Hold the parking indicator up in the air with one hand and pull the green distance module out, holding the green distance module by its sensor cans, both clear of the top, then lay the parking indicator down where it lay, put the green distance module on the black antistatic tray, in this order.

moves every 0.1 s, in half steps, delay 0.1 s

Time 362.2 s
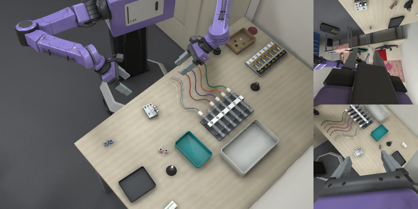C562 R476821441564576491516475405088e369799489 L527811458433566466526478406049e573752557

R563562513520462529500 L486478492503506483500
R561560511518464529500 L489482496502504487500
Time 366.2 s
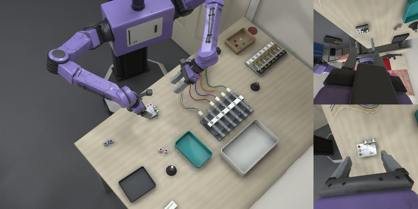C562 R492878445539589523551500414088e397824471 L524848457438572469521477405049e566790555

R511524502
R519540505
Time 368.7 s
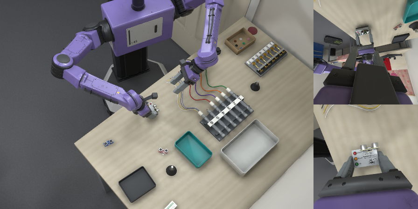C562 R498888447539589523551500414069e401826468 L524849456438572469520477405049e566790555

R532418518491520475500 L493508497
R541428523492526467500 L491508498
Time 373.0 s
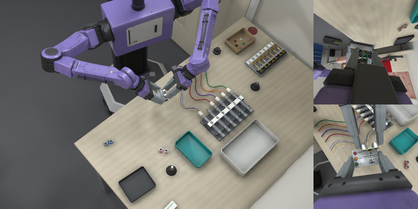C562 R510864454572569499521477405069e389825474 L516855453439573470521478405041e562791549

hold
L498492500
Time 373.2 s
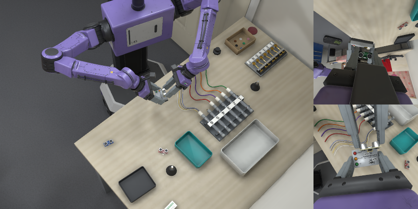C562 R511864454572570500521477405069e390825474 L516854453439573470521478405041e562791550

L498496500
hold
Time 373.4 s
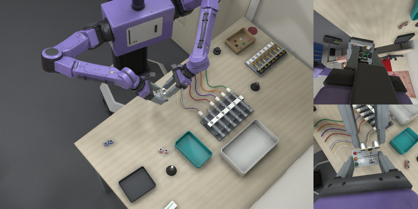C562 R511864454572570499521477405069e390825474 L516853453439573470521478405041e562791550

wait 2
R495506497501498504500 L513490506
R489514494502494510500 L530482511
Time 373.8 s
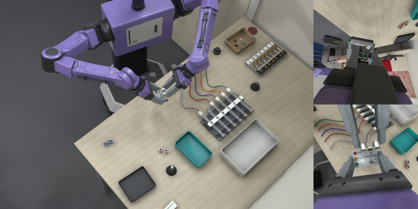C562 R511864454572570499521477405069e390825474 L515853453439573470521478405041e562791550

R480524490503488518500 L553476512499504494500
R473534487507482525500 L571476511495508487500
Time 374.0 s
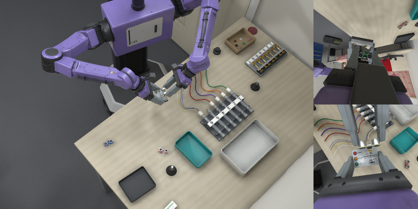C562 R510865453571570500522478405069e390825474 L517852454439573470521478405041e562791551

R464542482508476531500 L584488503493516475500
R457550478511472537500 L592500493491522465500
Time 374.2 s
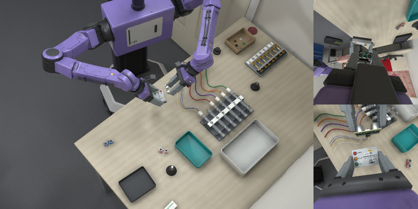C562 R508867452567574504527480406069e391825473 L521850455440574470519477405041e564790552

R453556476512470541500e546484483 L597510486490526459500
R454560474512470541500 L598516482490528455500
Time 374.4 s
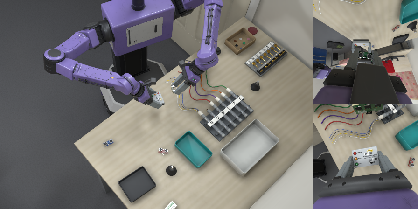C562 R506871451560580510535485407069e393825472 L528849455444577471513473404041e564790553

R462570481510476533500 L600518481490528455500
R473580485506482523500 L600518481490528455500
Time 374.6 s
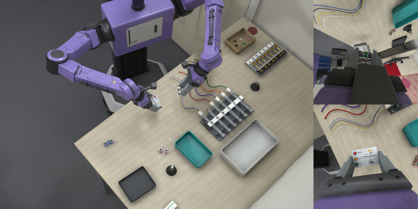C562 R502875449550585517543492410069e396824470 L535851453451583473503470405041e564791551

R482578493505490513500 L600518481490528455500
R491568496 L600518479489528453500
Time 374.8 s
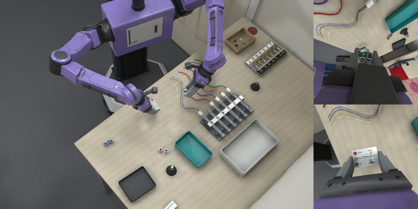C562 R500881448542588521549498413069e399824469 L543852452458587474492468406041e564792550

R496550499 L600516479489528453500
R498536500 L600516479489528453500
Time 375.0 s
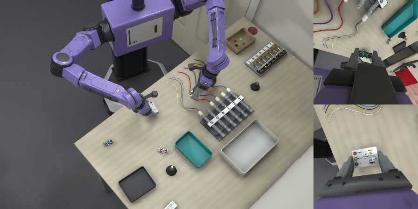C562 R499886447540589523550500414069e401826468 L550853451466591474482467407041e564793548

R498522500 L600516481490528455500
R500512500 L600516479490528455500
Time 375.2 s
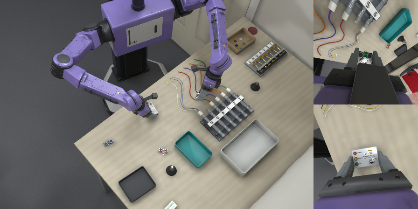C562 R498890447539589523551500414069e401827467 L557855449476593474471467410041e563794547

L600514479490528455500
L600514477489528453500
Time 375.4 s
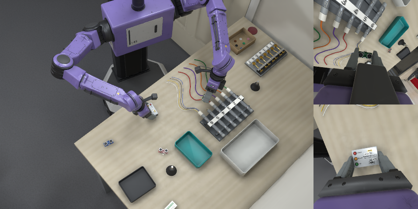C562 R498891447539589523551500414069e401827467 L565856448484595473461469414041e563795545

L601512477489528453500
L601512477489528453500
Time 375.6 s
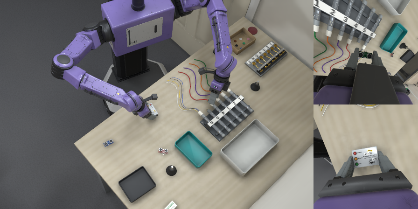C562 R498891447539589523551500414069e401827467 L572857446493596471451472418041e563795544

L601512477488528456500
L600512477488530456500
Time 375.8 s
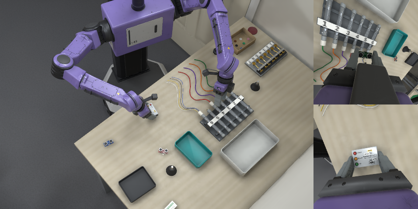C562 R498891447539589523550500414069e401827467 L580858444502595469442476422041e564796543

L599512475488530456500
L597510476488528456500
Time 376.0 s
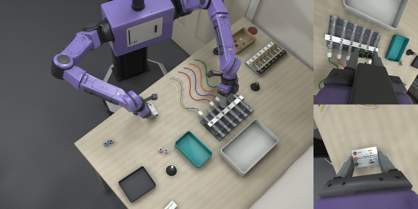C562 R498891447539589523550500414069e401827467 L587859443511593466434481427041e564797543

L589508477490526457500
L580508481491522463500
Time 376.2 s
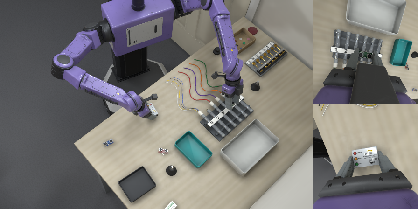C562 R498891447539589523551500414069e401827467 L595860441518591462427487433041e565798542

L564506484492518469500
L549506489494514477500
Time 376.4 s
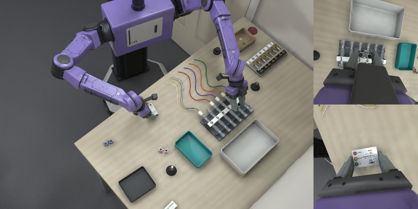C562 R498891447539589523551500414069e401827467 L601860439525588459421493438041e566798542

L529502493
hold
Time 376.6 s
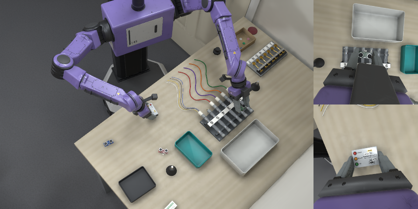C562 R498891447539589523551500414069e401827467 L605861438529585456419498442041e566799542

hold
hold
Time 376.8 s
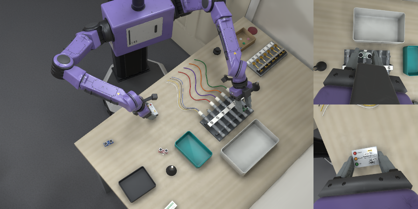C562 R498891447539589523551500414069e401827467 L607861438531584455418500443041e567799542

hold
R500502500500500500515 L500500500
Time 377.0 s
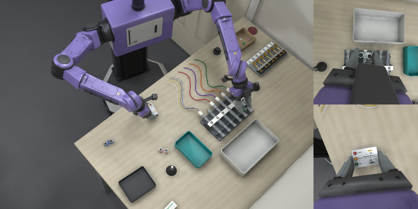C562 R498891447539589523551500414069e401827467 L607861438531583455418500443041e567799542

hold
hold
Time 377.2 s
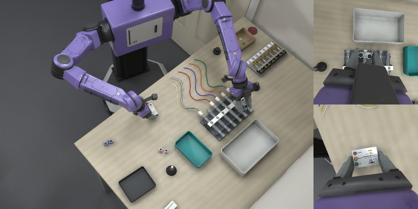C562 R498891447539589523551500414083e401827467 L607861438531583455417500443041e567799542

hold
R498492500
R493478497
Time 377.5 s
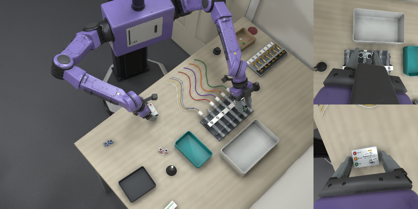C562 R498891447539589523551500414084e401827467 L607861438531583455418500443041e567799542

R484456493
R473434487e483476517
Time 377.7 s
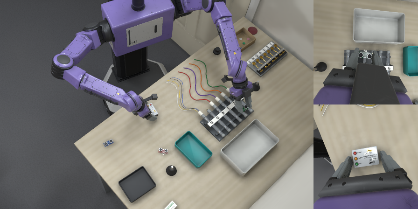C562 R498891447539589523550500414084e401827467 L607861438531584455418500443041e567799542

R457416478
R437406469
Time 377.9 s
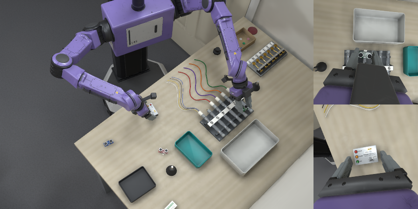C562 R497887446539589523551500414084e400826468 L607861438531584455418500443041e567799542

R421400460
R410400456
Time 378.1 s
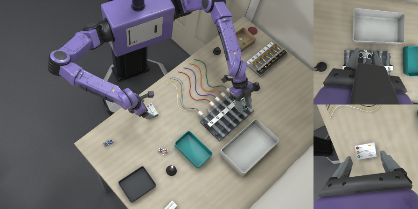C562 R493880444540589523550500414084e397824470 L607861438531584455418500443041e567799542

R408406456
R415416459
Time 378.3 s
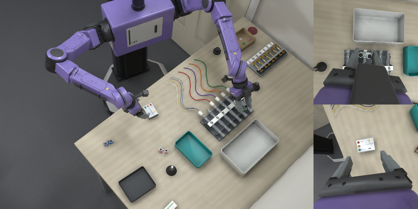C562 R487873441540589523550500414084e394823472 L607861438531583455417500443041e567799542

R429430467
R444446474
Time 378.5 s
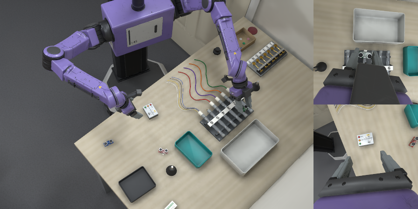C562 R480866437540589523550500414084e391823475 L607861438531583455417500443041e567799542

R462464483
hold
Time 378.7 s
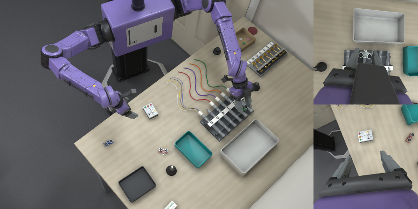C562 R475861435540589523550500414084e389822476 L607861438531583455418500443041e567799542

R491490494
hold
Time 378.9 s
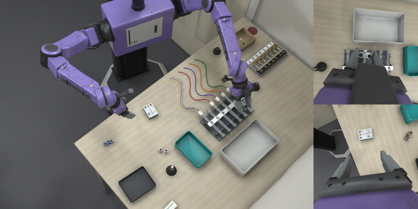C562 R473859434540589523550500414084e389822476 L607861438531583455418500443041e567799542

hold
hold
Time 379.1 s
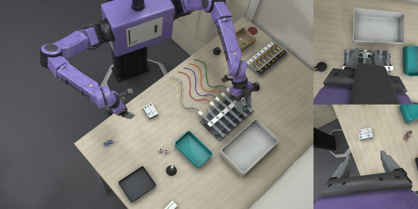C562 R473859434539589523550500414084e389822476 L607861438531583455418500443041e567799542

hold
B500500498
B501500490
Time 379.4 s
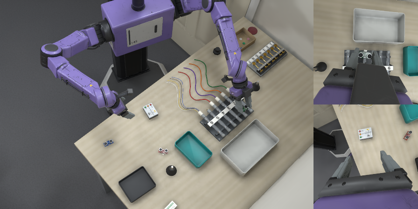C562 R473859434539589523551500414084e389822476 L607861438531583455418500443041e567799542

B502500478
R496500501 L498500498 B502500465
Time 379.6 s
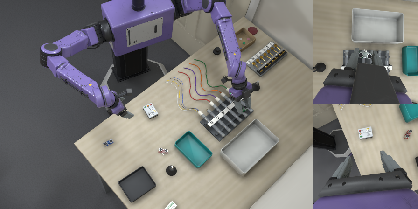C562 R471858434540589522549500413084e388822477 L605861435530583454417500445041e566799541

L495500497 B502500455
B503500445
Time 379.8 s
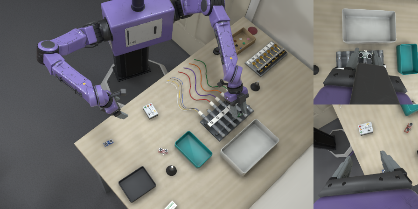C562 R463859434541589520545500410084e384822480 L598861428528584453414500449041e565799536

L496498499 B504500436
R498500498 B504500428
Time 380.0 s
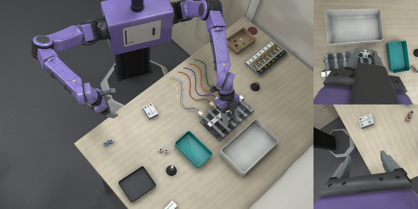C562 R452858435542589517537500407084e377822487 L586861418524583450410500456041e562799529

B504500422
R496500501 B504500418
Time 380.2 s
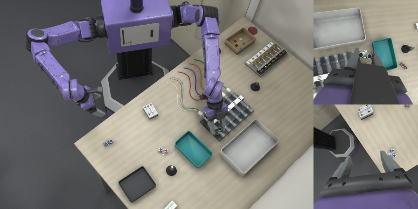C562 R438859437544589513527500404084e370822496 L570861406519584448406500466041e558799520

L498498500 B505500416
L498500500500502500500 B505499415
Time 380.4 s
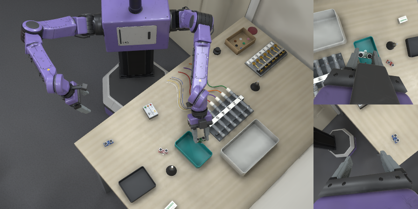C562 R423859441545589507516500401084e362822508 L550861396513584446403500477041e551799510

B504499416
L500500500 B504499419
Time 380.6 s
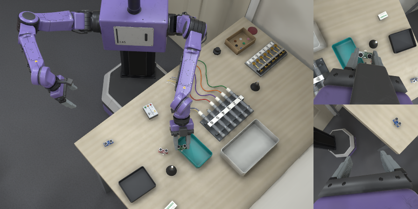C562 R407859447546589502504500400084e355822521 L528861387506584445401500489041e544799500

B504499424
B504499430
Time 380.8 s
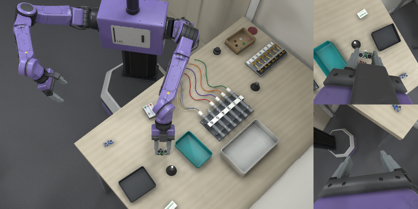C562 R394859455546589497493500400084e351822534 L507861381499584445400500501041e535799492

B503499438
B502499447
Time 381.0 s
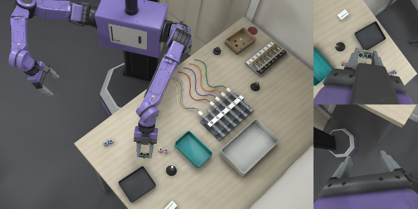C562 R383859462545589492483500401084e348822546 L489861378494584445401500510041e527799485

R504498499 L504500501 B501499457
B501499469
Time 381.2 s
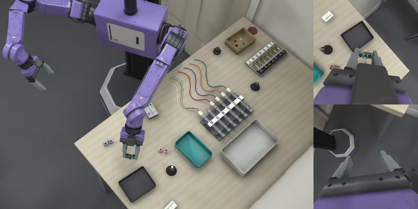C562 R376859468545589489476500403084e346822555 L476861377491584446402500517041e521799480

B501499480
L504500499
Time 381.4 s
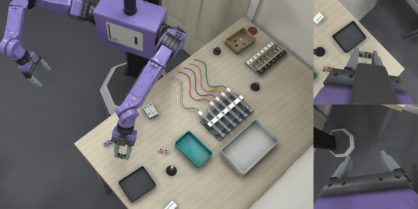C562 R372858472544589487472500404084e346822561 L468861377488584446402500521041e516799478

R504500497 L506500499
hold
